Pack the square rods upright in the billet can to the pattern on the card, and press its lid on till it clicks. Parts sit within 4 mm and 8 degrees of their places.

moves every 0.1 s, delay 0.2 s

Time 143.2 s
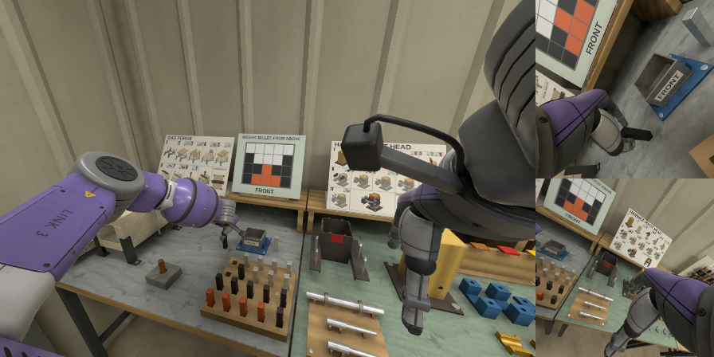C520 R540544291500600500549500587096t515488623i521606624m504606625r487607622e596502236 L456613398458590516473504404013t515473624i516433626m506457571r490459563e431529318

hold
L500499500r500500501
L500493500
L501484500
L509478499499500496500
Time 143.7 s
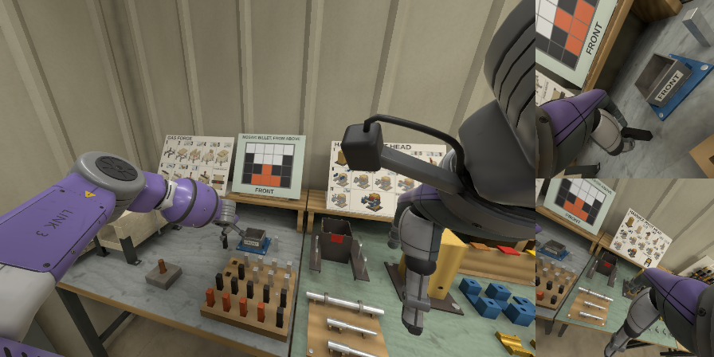C520 R540544291500600500549500587096t515488623i521606624m504606625r487607622e596502235 L456613398458590516473504404012t515473624i515434626m507457574r490460566e431528318

L521478498498499492500
L535485497498499490500
L545494496497499490500
L551498495497499490500
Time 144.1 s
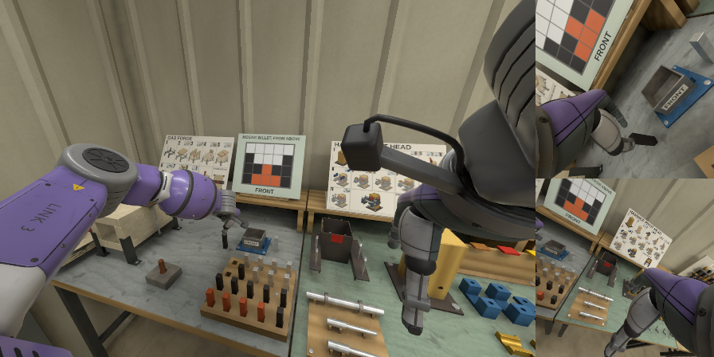C520 R540544291500600500549500587096t515488623i521606624m504606625r487607622e596502236 L462605398465593514474505403012t515473624i515434626m507457574r490460566e431524317

L551500495497498490500
L550500496498498490500
L550500495498499490500e522508505
L550500495498499489500e520512505
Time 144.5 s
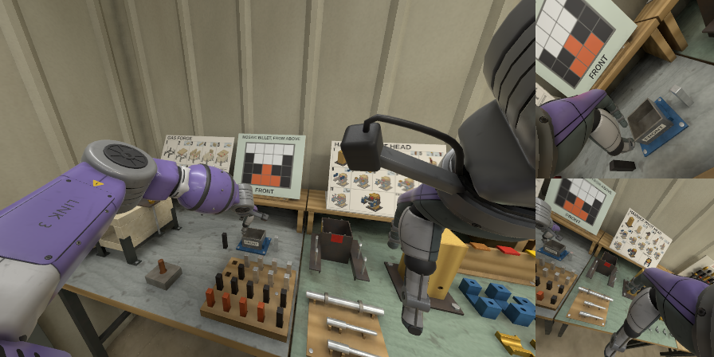C520 R540544291500600500549500587096t515488623i521606624m504606625r487607622e596502236 L483604396478597509477504403012t515473624i515434626m507457574r490460566e441525320

L547502496497499489500e521512505
L535507497497499490500e516513503
L519513499498499490500e506512502
L507513499499499493500e500509501
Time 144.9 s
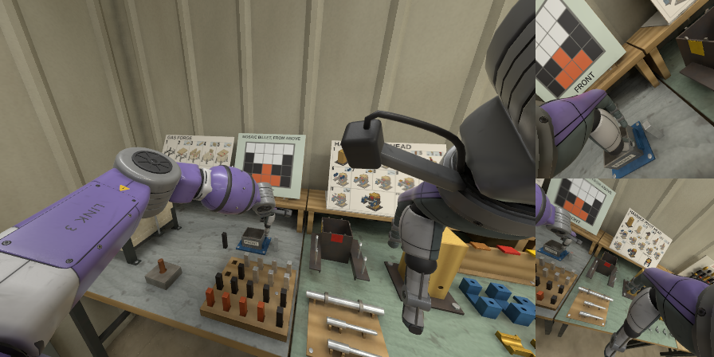C520 R540543291500600500549500587096t515488623i521606624m504606625r487607622e596502235 L504604394493600506479504402012t515472624i515434626m507457574r490460566e450529322

L501506500
hold
hold
L501506500500498500500
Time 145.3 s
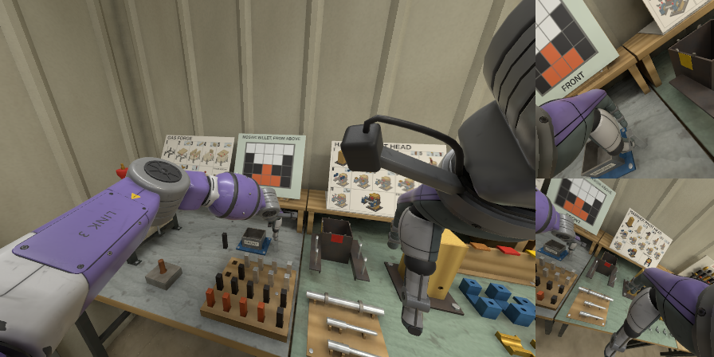C520 R540544291500600500549500587096t515488623i521606624m504606625r487607622e596502236 L507608394500600504481504402012t515472624i515434626m507457574r490460566e450532322

L501510500t500498500i501504500
L501510500500498500500t500496500i501506500
L500505500i501506500
Lt499496500i500506500
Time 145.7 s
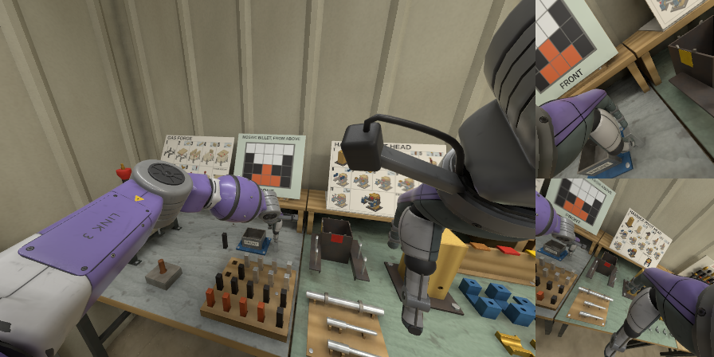C520 R540544291500600500549500587096t515488623i521606624m504606625r487607622e596502235 L508611394501600504483504402009t515471624i516437626m507457574r490460566e451533322

Lt499496500i500506500
Lt500496500i500503500
Lt501495498i501507497r500500499
L500499500t502485495i503517493m500500498r500500497
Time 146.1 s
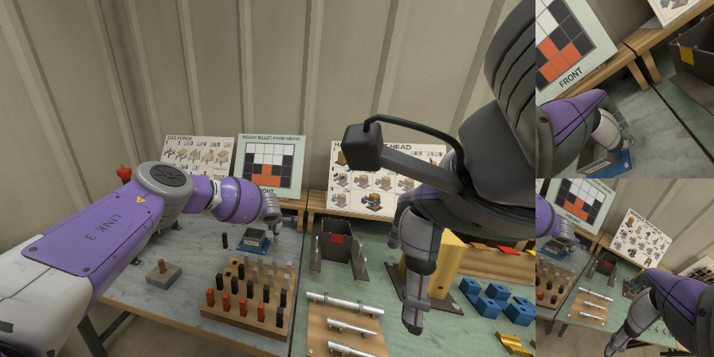C520 R540544291500600500549500587096t515488623i521606624m504606625r487607622e596502236 L508612394501600504483504401004t515468625i516441626m507457574r490460566e451533322

L500491500t503475490i505526488m500500497
L500481500t503473488i505526487m500500497r500500497
L500473500t503472488i505526487m500500497r500500497
L500470500t503473489m500500497r500500497
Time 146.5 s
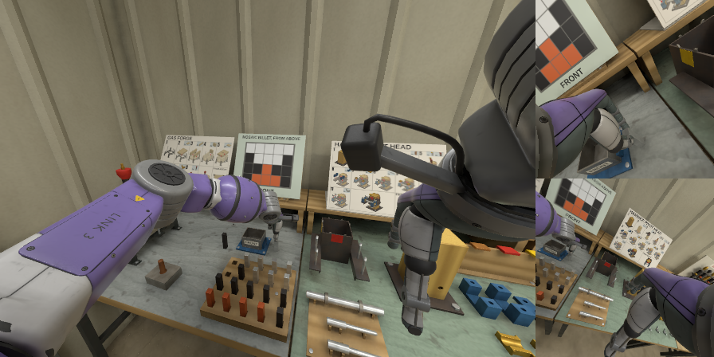C520 R540544291500600500549500587096t515488623i521606624m504606625r487607622e596502235 L508608393501600504483504401002t515467624i516443625m507457571r490460563e450531322

L500469500i505527487m500500497r500500497
L498469501m500500497r500500497
L489471506500501501500
L477474512t504473489m500500497r500499497
